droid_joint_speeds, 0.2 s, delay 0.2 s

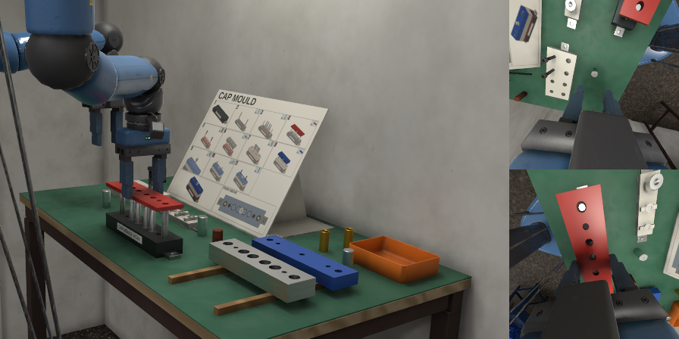R joints -42 -5 93 0 -89 -48, 318 0 101, 0 0 -100, 100 0 0, 56. L joints 7 -13 112 0 -98 -91, 351 248 161, 0 0 -100, -99 -10 0, 38. Torso joints 831. Base. Camera -248 -1121 415, 59 78 -21, 81 -59 4

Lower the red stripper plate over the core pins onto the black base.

[0.00, 0.01, -0.04, 0.00, 0.03, 0.00, 0.51, 0.00, 0.00, 0.00, 0.00, 0.00, 0.00, 0.59, 0.000, 0.000, 0.000, 0.00]
